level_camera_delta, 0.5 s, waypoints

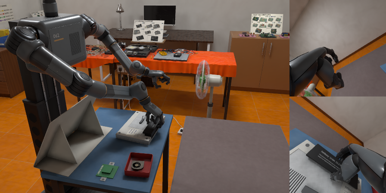R 38 733 1216, -11 99 3, 92 11 -37, 43, tips 16 14 124, 26 74 125, 6 74 125, -13 42 56. L 115 638 1533, 47 88 -1, -88 47 4, 19, tips 17 -22 107, 26 -71 109, 6 -43 75, -13 -40 66. Base. Camera 1558, -1 42 91, 100 2 0

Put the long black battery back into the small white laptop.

R499506500500500500485t505539488i498480495m500480492r500501500 L500500500500500500501t500500500i500500500m500500500r500500500 B500500500
